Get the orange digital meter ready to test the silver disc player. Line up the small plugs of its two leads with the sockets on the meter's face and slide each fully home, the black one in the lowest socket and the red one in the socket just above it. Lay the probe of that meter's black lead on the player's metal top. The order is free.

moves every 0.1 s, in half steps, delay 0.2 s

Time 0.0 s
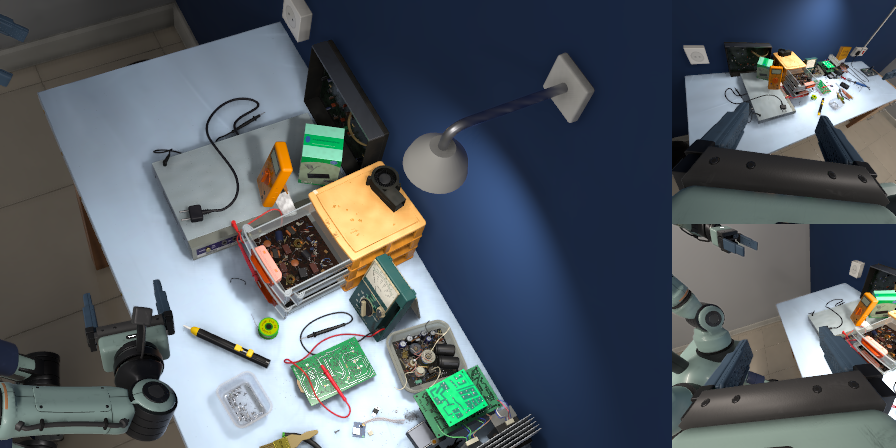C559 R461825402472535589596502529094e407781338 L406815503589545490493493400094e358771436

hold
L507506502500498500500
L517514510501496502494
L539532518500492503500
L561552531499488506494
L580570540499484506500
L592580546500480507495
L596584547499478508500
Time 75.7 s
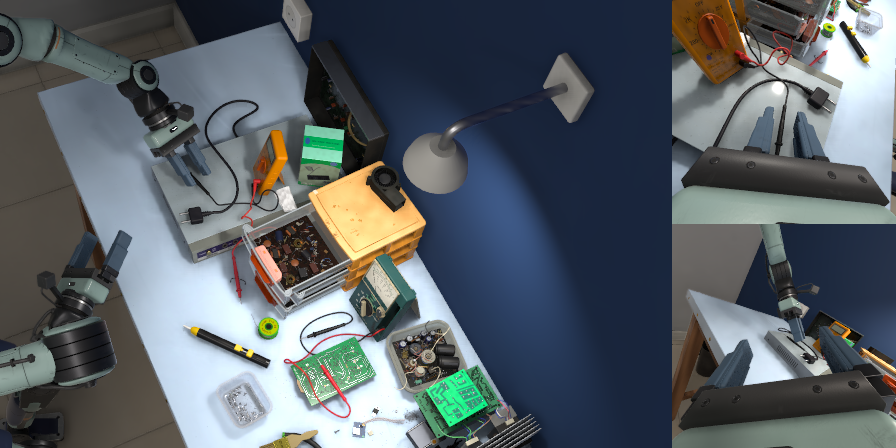C559 R442889462529489595570435471094e448829379 L481899502555564446430500428030e391818515

L416406486
L424416485500500500506
L439434489
L460458490
L479478496
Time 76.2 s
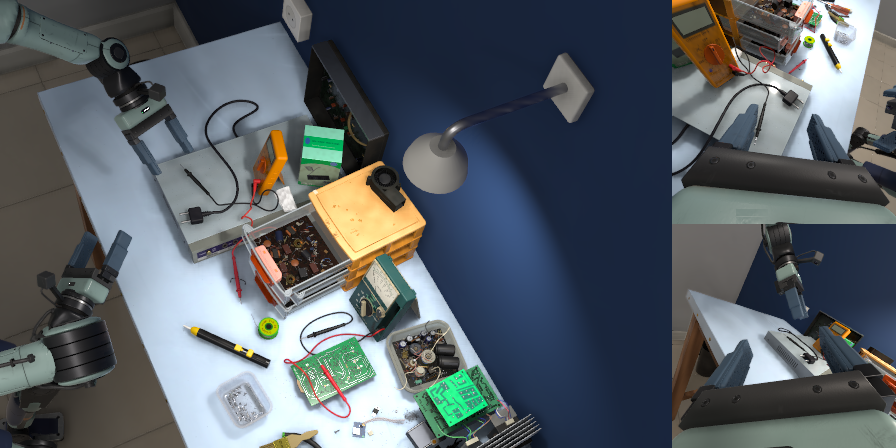C559 R442888462529489595570435471094e448829379 L467881501556564447431500428070e379800508

hold
hold
hold
hold
hold
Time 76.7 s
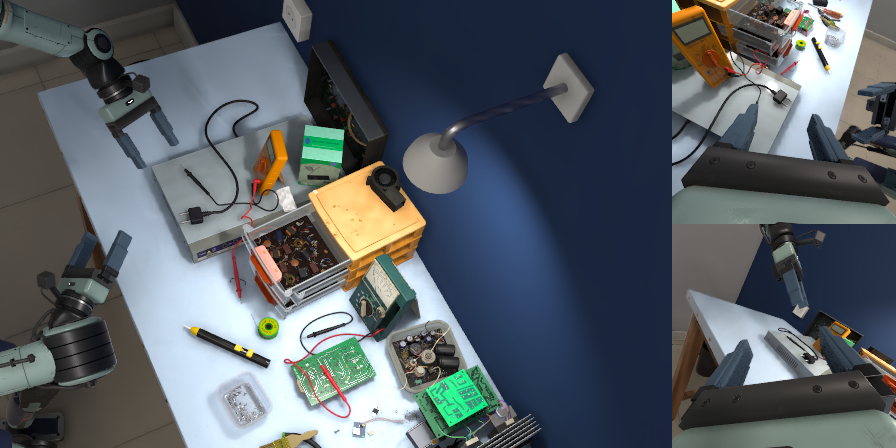C559 R442889462529489595570435471094e448829379 L462876499555564447431500428070e376794503

hold
hold
hold
hold
hold
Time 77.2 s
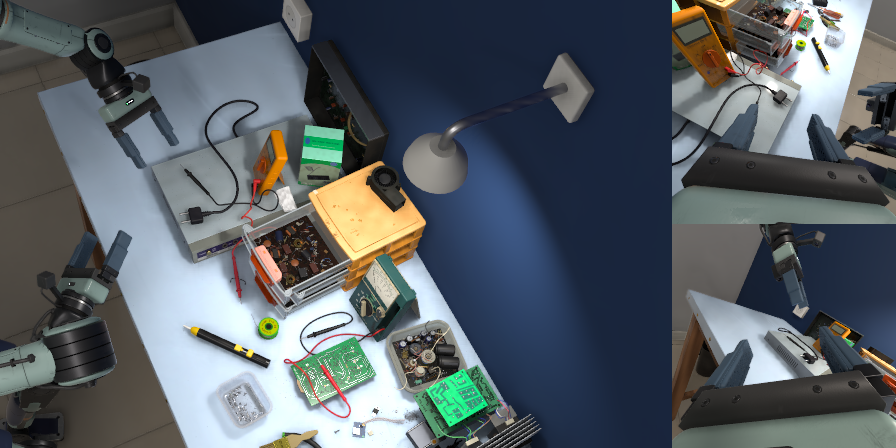C559 R442889462529489595570435471094e448829379 L462876499555564446431500428070e376794503

hold
hold
hold
hold
hold
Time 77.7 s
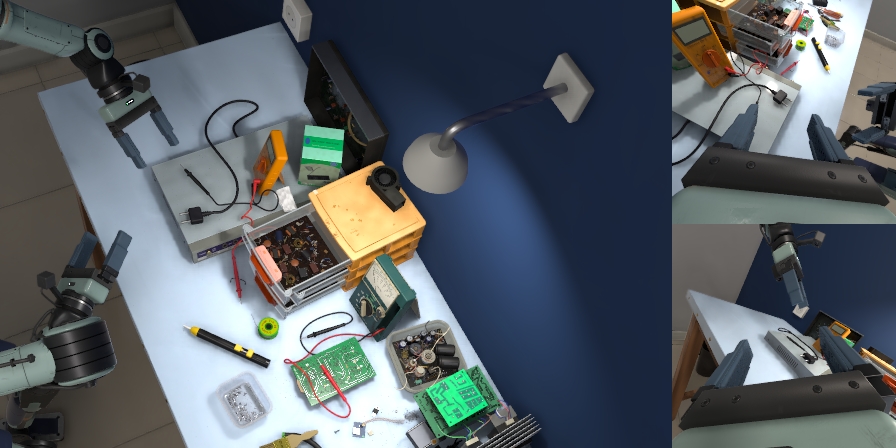C559 R442889462529489595570435471094e448829379 L462876499555564447431500428070e376794503

done
